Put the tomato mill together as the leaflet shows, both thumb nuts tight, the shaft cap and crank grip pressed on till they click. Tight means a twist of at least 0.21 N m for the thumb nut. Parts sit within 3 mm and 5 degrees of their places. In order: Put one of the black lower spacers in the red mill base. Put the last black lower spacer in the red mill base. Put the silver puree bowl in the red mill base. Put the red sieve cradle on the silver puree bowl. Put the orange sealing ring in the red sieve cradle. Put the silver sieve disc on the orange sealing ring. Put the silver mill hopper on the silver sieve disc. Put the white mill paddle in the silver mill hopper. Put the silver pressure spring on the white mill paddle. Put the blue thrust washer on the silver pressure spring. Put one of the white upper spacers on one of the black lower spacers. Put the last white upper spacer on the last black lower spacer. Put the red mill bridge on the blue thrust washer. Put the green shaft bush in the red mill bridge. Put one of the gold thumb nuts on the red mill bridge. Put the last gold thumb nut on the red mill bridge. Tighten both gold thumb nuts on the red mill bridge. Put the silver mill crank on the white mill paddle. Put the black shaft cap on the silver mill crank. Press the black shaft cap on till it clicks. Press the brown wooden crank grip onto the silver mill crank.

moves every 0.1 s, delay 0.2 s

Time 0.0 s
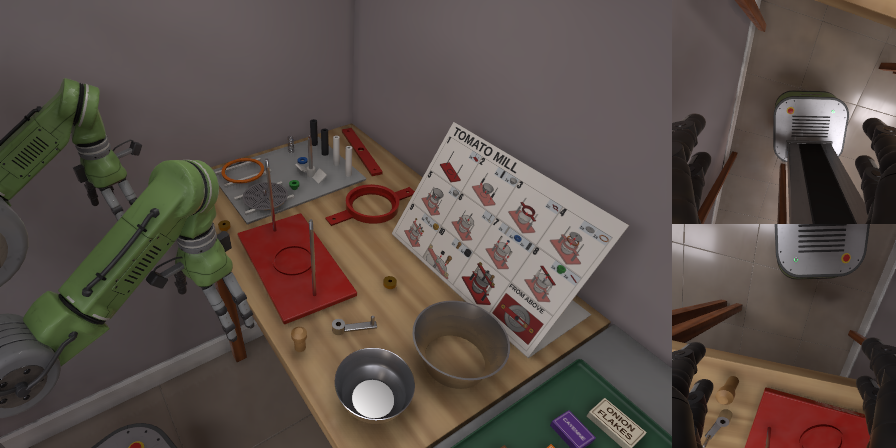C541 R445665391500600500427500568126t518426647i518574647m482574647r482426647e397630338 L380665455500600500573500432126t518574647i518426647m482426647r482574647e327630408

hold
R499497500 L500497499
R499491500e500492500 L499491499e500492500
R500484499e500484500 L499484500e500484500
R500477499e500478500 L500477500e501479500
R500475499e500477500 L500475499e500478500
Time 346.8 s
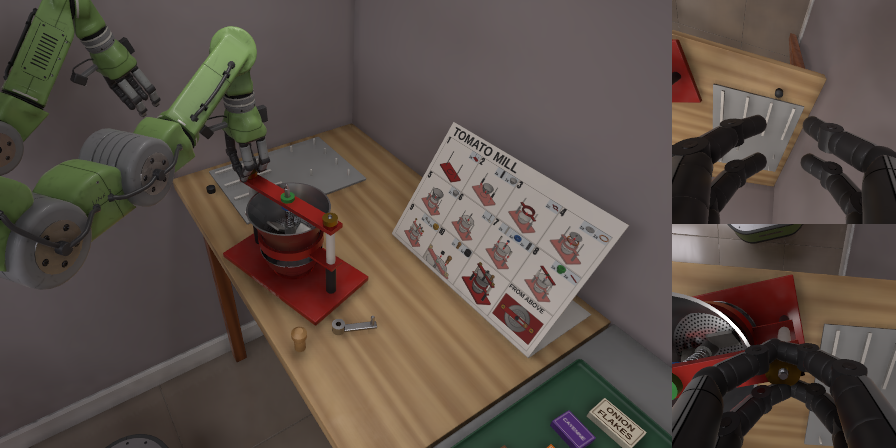C541 R453645465500600500442500582000t520493647i518499643m482507645r482501642e426595393 L390624501522595522427501568029t519523646i518477647m482477646r482523647e347608430

R500498497500502500500t498529482
Rt498529482m500464476r500523482
Rt499518489i500484488m500475485r500514490
Rt499499497i500505500m500497497r500493501
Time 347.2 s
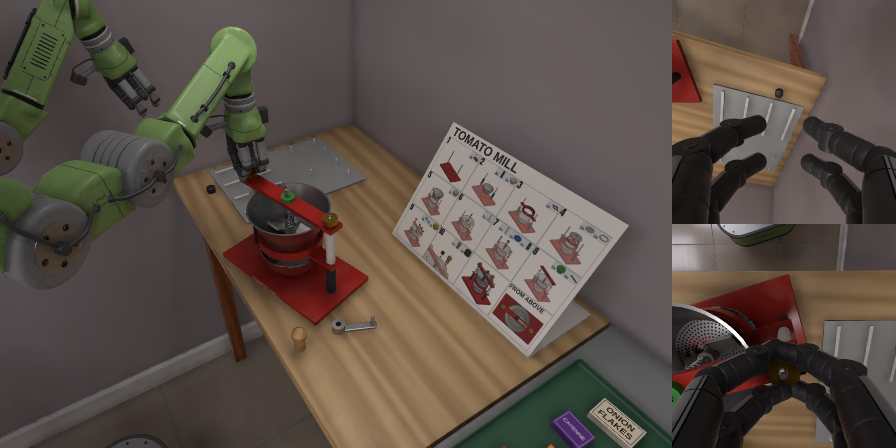C541 R453645465500600500446500584000t520494646i518499643m482507645r482501642e426595393 L390624501522595522427501568029t519523646i518477647m482477646r482523647e347608430

Rt499486500i500522504m500513501r500478505
Rt499485501i500526504m500516502r500474505
Rt499485501i500530505m500517502r500470506
Rt499494500i500531505m500511501r500466507
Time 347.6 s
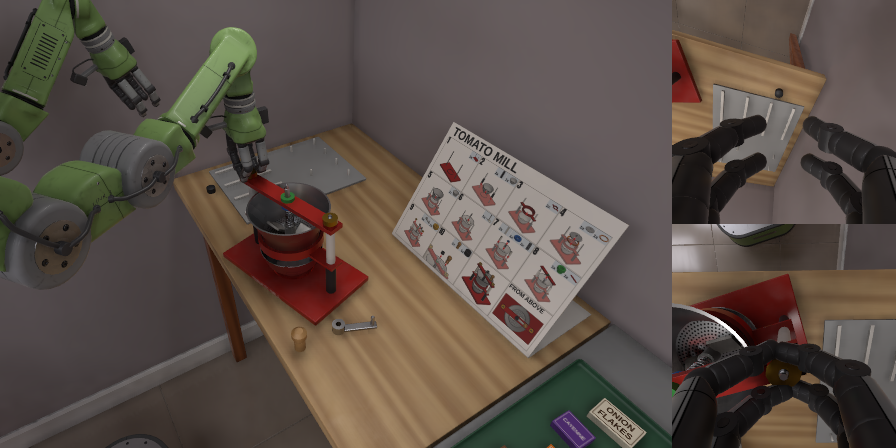C541 R453646465500600500446500584000t519486646i518501641m482513645r482501640e426595393 L390624501522595522427501568029t519523646i518477647m482477646r482523647e347608430

Rt500499500i500520503m500503501r500471504
Ri500501500m500499500r500496500
R500499499i500493500r500507499
Ri500492500m500498500r500511500
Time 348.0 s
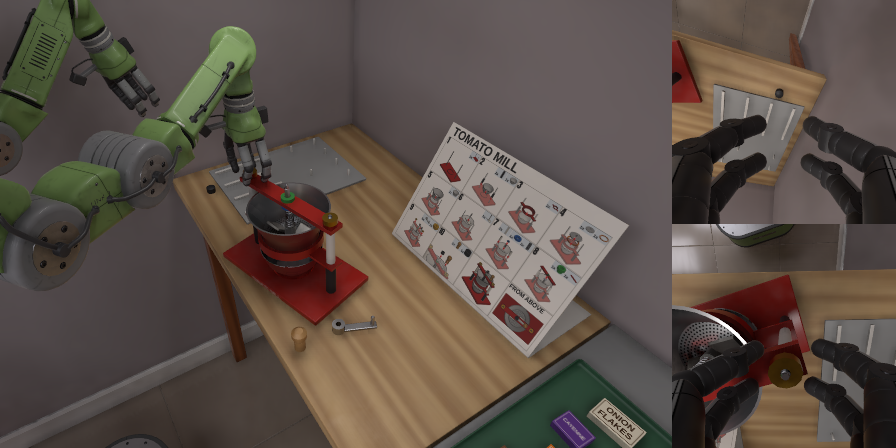C541 R453645464500600500447500585039t518477646i518532647m482525647r482466647e426595393 L389624501522595522427501568029t519523646i518477647m482477646r482523647e347608430

Ri500495500r500507500
R500499498
R500496497
R501483496
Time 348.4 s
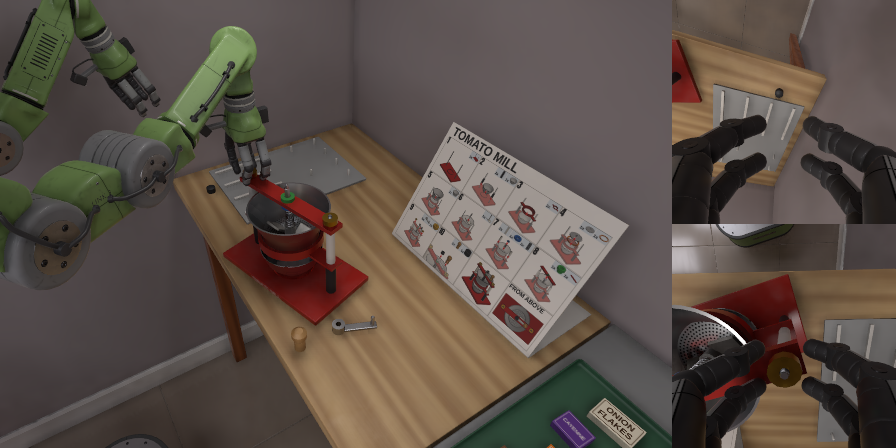C541 R453645464500600500447500585031t519477646i518524647m482523647r482476647e426595393 L390624501522595522427501568029t519523646i518477647m482477646r482523647e347608430

R503472495500499500500
R508473492500493500500
R512483487500486500500
R516490483500482500500
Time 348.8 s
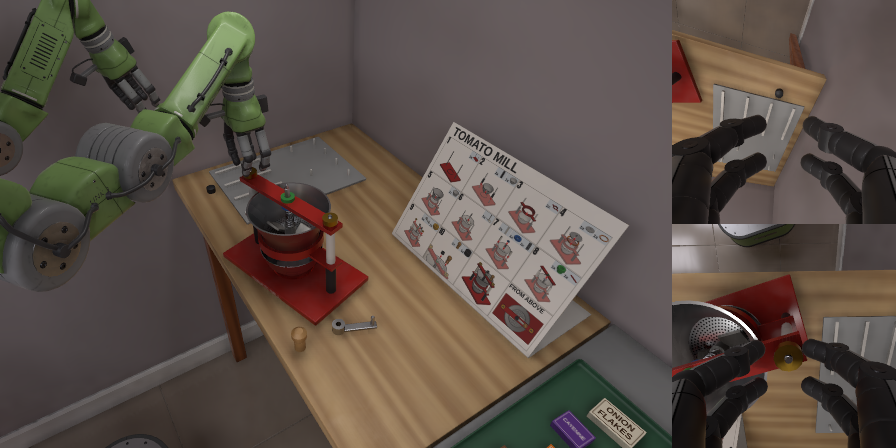C541 R454637463500600500445500584030t519477646i518523647m482523647r482477647e426592392 L390624501522595522427501568029t519523646i518477647m482477646r482523647e347608430

R519494481499481500500
R520495481499481500500
R519495481500481500500
R518495481500480500500
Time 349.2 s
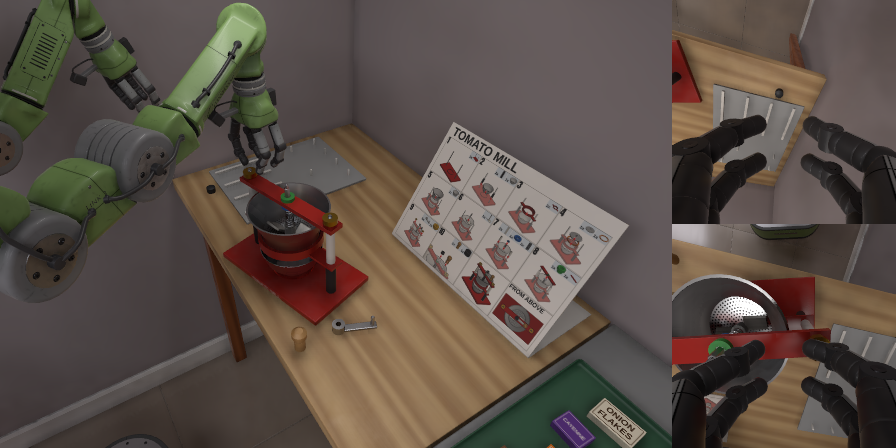C541 R461633457500600500425500566030t519477646i518523647m482523647r482477647e429589389 L390624501522595522427501568029t519523646i518477647m482477646r482523647e347608430

R519494481500480500500
R519496481499481500500
R519498481499481500500
R519499481500481500500
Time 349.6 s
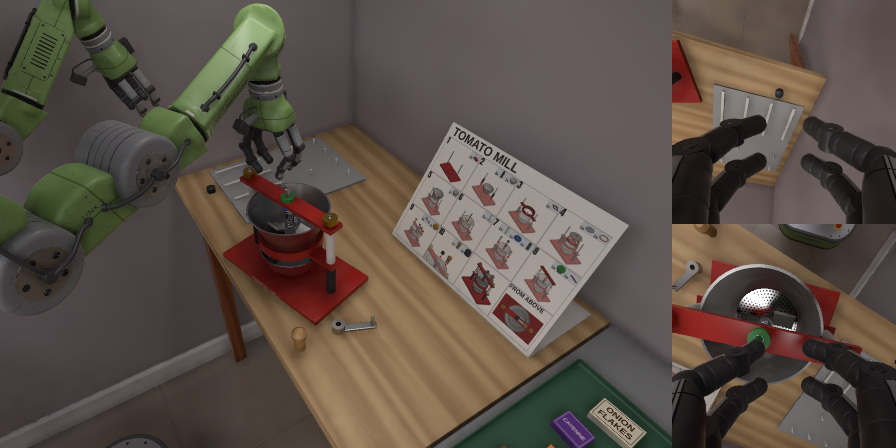C541 R469631449500600501409499542030t519477646i518523647m482523647r482477647e432587384 L390624501522595522427501568029t519523646i518477647m482477646r482523647e347608430

R519499481500481500500
R519500481500481499500
R519501481500481499500
R519502481500481500500
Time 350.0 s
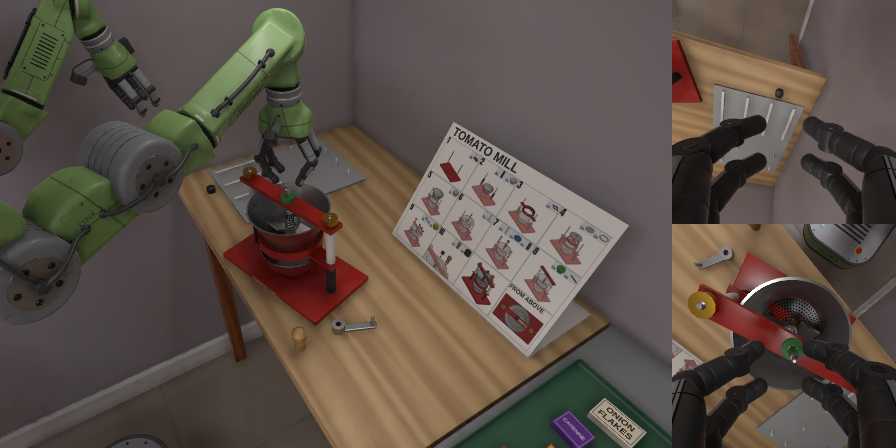C541 R477631442500600500401499515030t519477646i518523647m482523647r482477647e434585380 L390624501522595522427501568029t519523646i518477647m482477646r482523647e347608430

R518504481499481500500
R518506481500481499500e508504493
R518507482500481500500
R518506482500482500500
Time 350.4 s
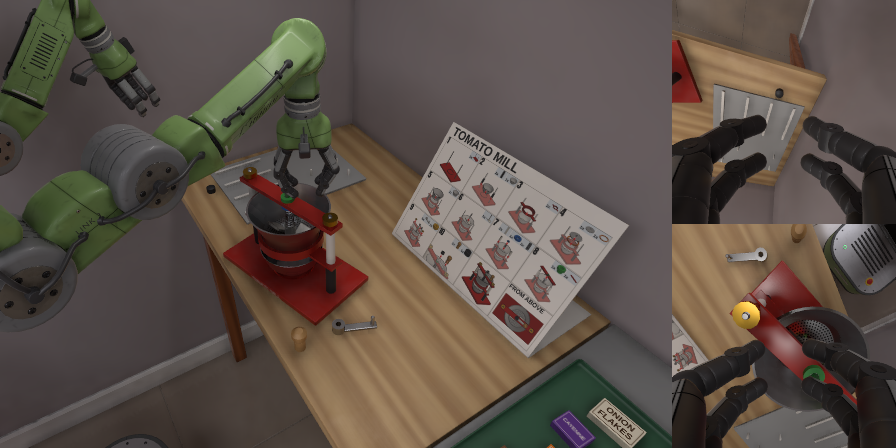C541 R486633434500600500401500486030t519477646i518523647m482523647r482477647e437584376 L390624501522595522427501568029t519523646i518477647m482477646r482523647e347608430

R517504484500483500500
R513504486500486499500
R508503490500490499500
R504502494500495500500e503506500
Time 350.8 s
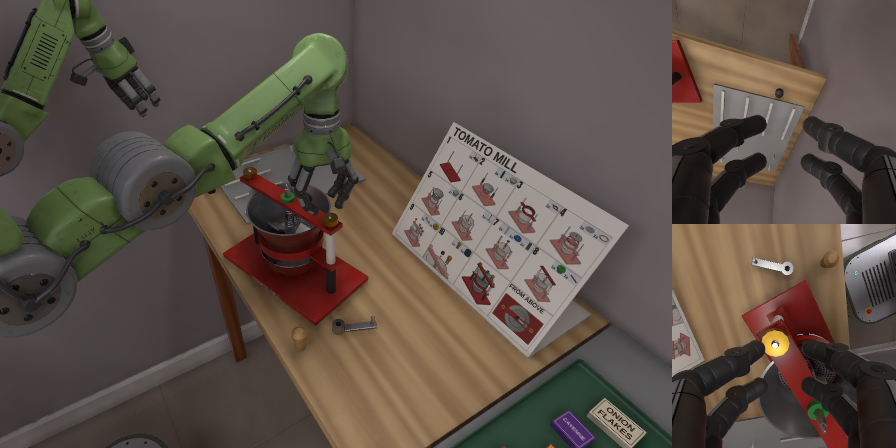C541 R493635427499600500408500461030t519477646i518523647m482523647r482477647e440585372 L390624501522595522427501568029t519523646i518477647m482477646r482523647e347608430

R501500497500498500500e503506502
Re502504502
R500499499
hold
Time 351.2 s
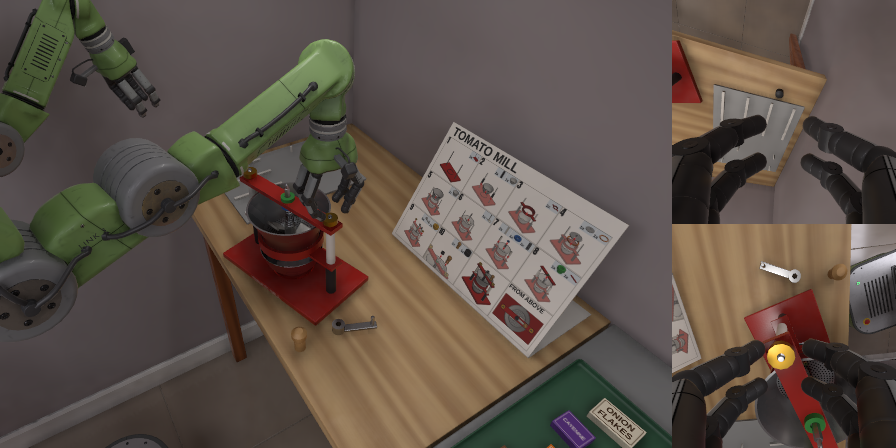C541 R495636425500600500411500454030t519477646i518523647m482523647r482477647e441587371 L390624501522595522427501568029t519523646i518477647m482477646r482523647e347608430

hold
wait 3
R498499500
hold
hold
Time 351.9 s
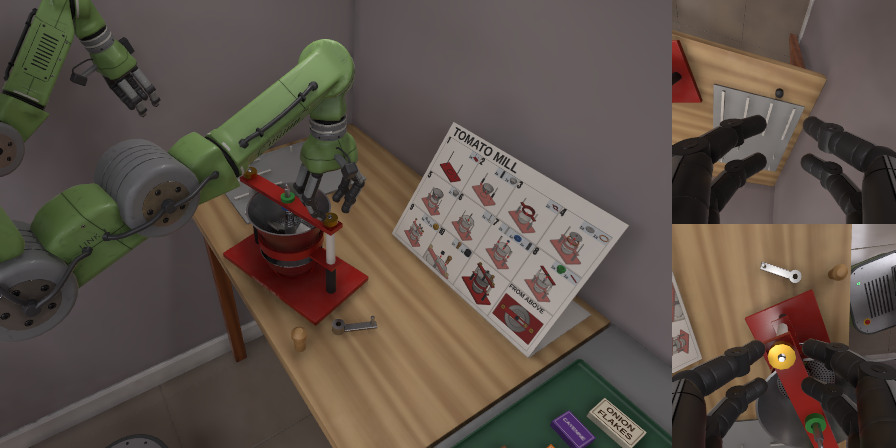C541 R495636425500600500411500455030t519477646i518523647m482523647r482477647e441587371 L390624501522595522427501568029t519523646i518477647m482477646r482523647e347608430

hold
R500510500
R501519501
R500520501
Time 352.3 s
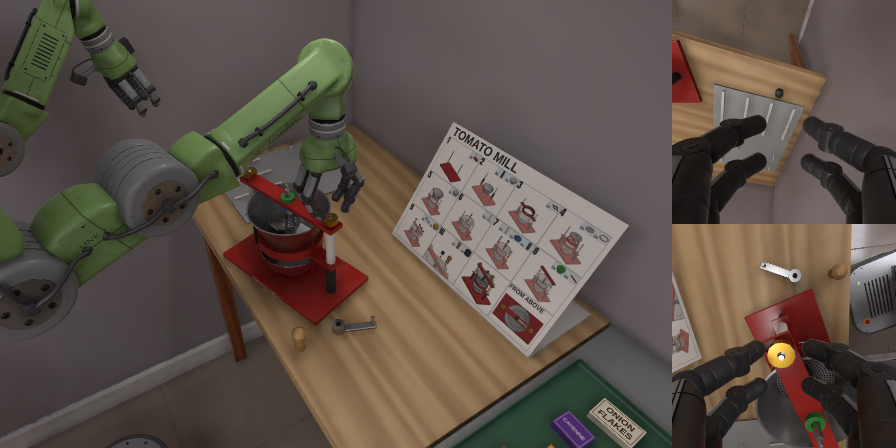C541 R495636426500600500411500455030t519477646i518523647m482523647r482477647e441587372 L390624501522595522427501568029t519523646i518477647m482477646r482523647e347608430

R500515500
R499509499
R499503498
hold
